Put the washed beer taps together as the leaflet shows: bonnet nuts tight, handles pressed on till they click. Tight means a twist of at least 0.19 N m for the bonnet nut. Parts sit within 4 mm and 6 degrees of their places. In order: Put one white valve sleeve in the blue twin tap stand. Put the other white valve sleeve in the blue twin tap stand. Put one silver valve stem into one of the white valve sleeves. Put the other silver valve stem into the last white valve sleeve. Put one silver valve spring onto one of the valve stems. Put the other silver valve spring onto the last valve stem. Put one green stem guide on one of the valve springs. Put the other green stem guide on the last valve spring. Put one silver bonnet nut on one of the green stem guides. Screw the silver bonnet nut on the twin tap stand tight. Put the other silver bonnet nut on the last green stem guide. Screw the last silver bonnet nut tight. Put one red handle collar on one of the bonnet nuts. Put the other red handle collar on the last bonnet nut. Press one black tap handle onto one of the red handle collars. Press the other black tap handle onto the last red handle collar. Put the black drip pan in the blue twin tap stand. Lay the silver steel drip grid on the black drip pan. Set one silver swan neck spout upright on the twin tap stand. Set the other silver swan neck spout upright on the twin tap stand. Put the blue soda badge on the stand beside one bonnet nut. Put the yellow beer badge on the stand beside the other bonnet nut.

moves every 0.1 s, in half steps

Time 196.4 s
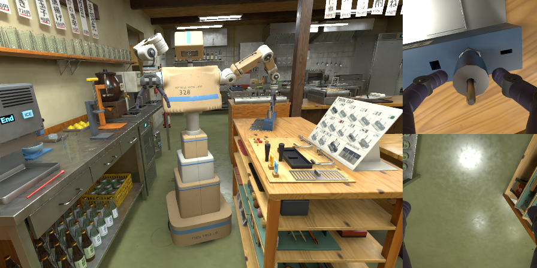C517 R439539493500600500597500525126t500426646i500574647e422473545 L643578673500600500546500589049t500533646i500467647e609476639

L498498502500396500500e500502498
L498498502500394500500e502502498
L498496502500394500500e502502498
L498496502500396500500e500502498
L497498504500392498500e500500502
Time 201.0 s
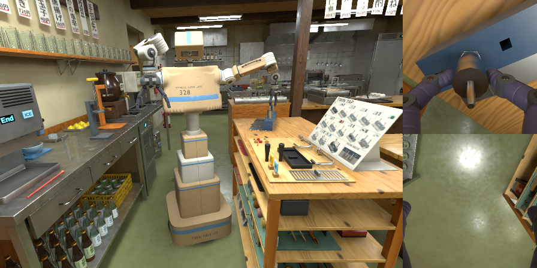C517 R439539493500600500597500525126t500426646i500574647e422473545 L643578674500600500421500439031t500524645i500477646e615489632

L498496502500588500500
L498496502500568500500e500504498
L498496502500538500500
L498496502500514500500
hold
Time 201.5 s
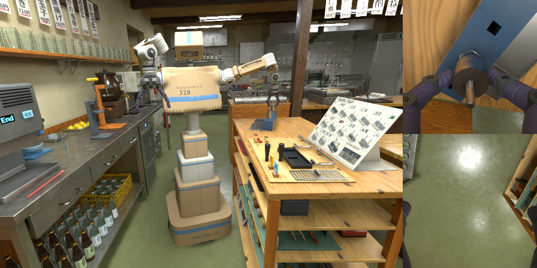C517 R439539493500600500597500525126t500426646i500574647e422473545 L643578674500600500403500478030t500525645i500478646e615490632

hold
Lt500478492i500533485
Lt500492498i500512497
Lt500501500i500499500
Lt500503500i500497500
Lt500504500i500495500
Lt500507500i500491500
Li500493500
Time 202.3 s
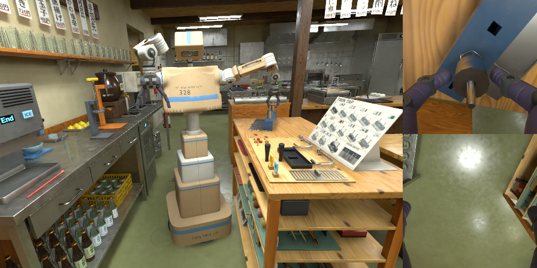C517 R439539493500600500597500525126t500426646i500574647e422473545 L643578674500600500403500477045t500532646i500470647e615490632

Lt500503500
L498496502498494500500
L498496502498472500500t500499500
L497498504500446500500
L498498502500418500500
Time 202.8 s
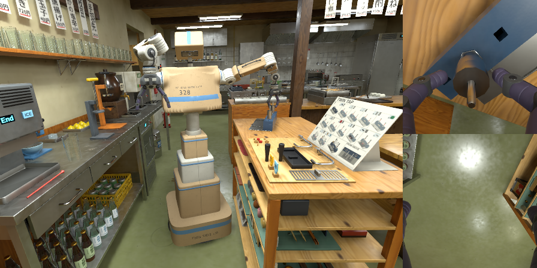C517 R439539493500600500597500525126t500426646i500574647e422473546 L643578674500600500414500449049t500533646i500467647e615489633

L498496502500400500500
L496496501500394500500e490474508
L498496502500390500500
L498496502500392500500
L495496503502392500500
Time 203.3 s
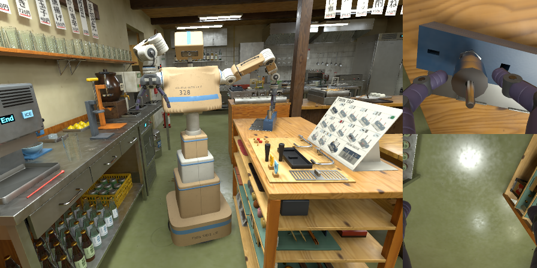C517 R439539493500600500597500525126t500426646i500574647e422473546 L643578674499600499498499400049t500533646i500467647e613483636

L496496501502390500500
L498496502500392500500
L498498502500390498500e489476516
L498498502500390500500
L496496499500392500500e495490503
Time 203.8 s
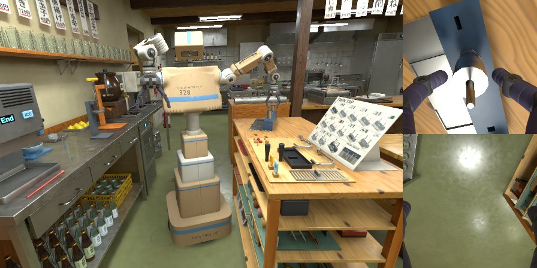C517 R439539493500600500597500525126t500426646i500574647e422473546 L643578674500600499585500447049t500533646i500467647e610477640

L498496500502392500500e502502492
L498496500502390500500
L498498502500390500500e500500498
L497496504500390500500
L498496502500392500500e500500498
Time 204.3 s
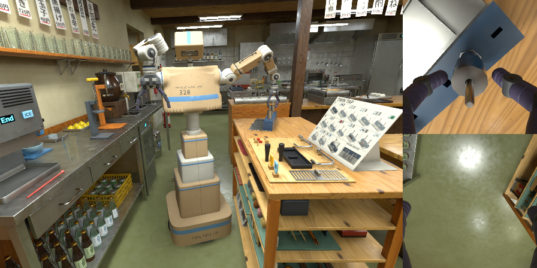C517 R439539493500600500597500525126t500426646i500574647e422473545 L643578674500600500588500547049t500533646i500467647e610476640

L498496500500390500500e501504494
L498498502500394500500e501504496
L498498502500408500500e503504496
L498496502500432500500t500495500i500505500
L498496502500460500500
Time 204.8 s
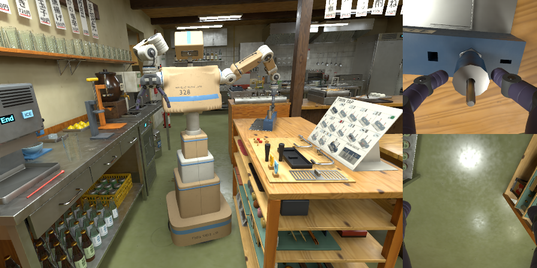C517 R439539493500600500597500525126t500426646i500574647e422473545 L643578674500600500526500596044t500530646i500469647e610477639

Lt500495500i500505500
Lt500495500i500505500
Lt500495500i500505500
Lt500501500i500505500
Li500505500
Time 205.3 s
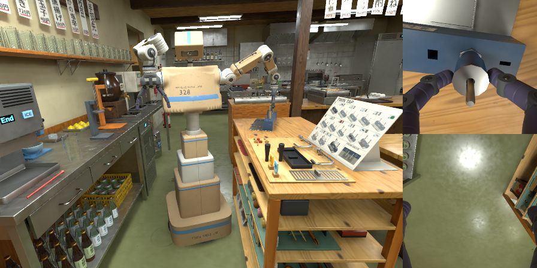C517 R439539493500600500597500525126t500426646i500574647e422473545 L643578674500600500524500597035t500527646i500475647e610476639

Lt500493498i500509497
Lt500479494i500524491
Lt500470488i500537481
L498498502500504498500t500469486i500540478
L498498502500528498500t500469486i500541478
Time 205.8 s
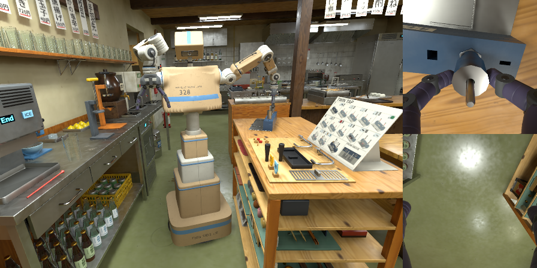C517 R439539493500600500597500525126t500426646i500574647e422473545 L643578674500600500528499596030t500524646i500477646e610476639

L496496501498556500500
L496496501500582500500
L498496502500600500500
L498496502500606500500
L498496502500608500500
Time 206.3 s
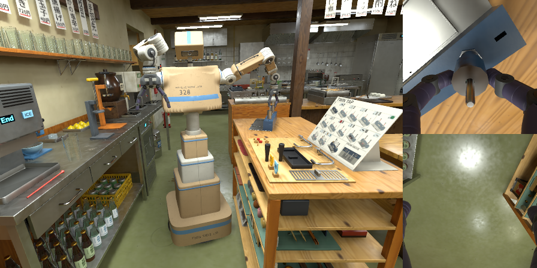C517 R439539493500600500597500525126t500426646i500574647e422473545 L643578674500600500591500541030t500524646i500477646e612481636

L498498502500608500500
L498498502500610500500
L498496502500610500500
L500496502498610500500
L499498504498610500500
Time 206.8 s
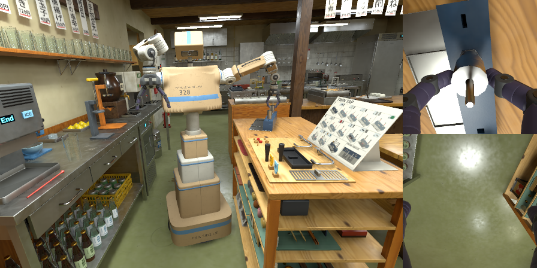C517 R439539493500600500597500525126t500426646i500574647e422473545 L643578674499600500582500443030t500524645i500477646e614487633

L500496502500608498500e503510496
L500496502500610498500
L500498502500608500500e500498502
L500498502500610500500
L500496502498610500500e500498502
